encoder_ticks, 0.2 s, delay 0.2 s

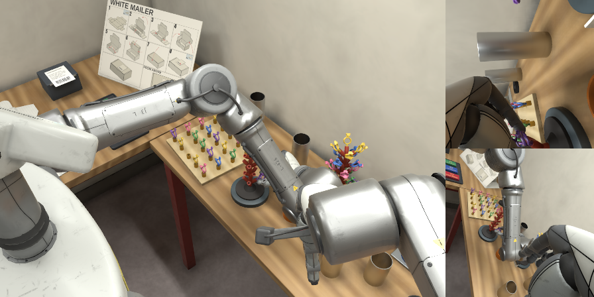R joints 81 95 -49 133 -71 64 -161, 388 -198 388, 0 0 -100, 71 70 0, 104, tips 9 -10 133, 25 112 135, 7 113 135, -11 113 131. L joints 95 12 -121 79 87 -104 101, 619 131 80, -45 67 -59, -81 -58 -3, 9, tips 16 -33 134, 17 -67 135, 7 -48 70, -11 -45 63. Torso joints 721. Base. Camera 69 -405 960, 43 56 -71, 77 -64 -3
2965,3134,1492,3567,1239,2774,217,104,9,-10,133,25,112,135,7,113,135,-11,113,131,3131,2181,674,2951,3041,862,3198,9,16,-33,134,17,-67,135,7,-48,70,-11,-45,63,721,0,0,2048

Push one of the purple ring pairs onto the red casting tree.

2966,3134,1492,3567,1239,2774,217,104,9,-10,133,25,112,135,7,113,135,-11,113,131,3132,2182,674,2952,3041,862,3198,7,16,-34,134,17,-67,136,7,-48,70,-11,-44,63,721,0,0,2048
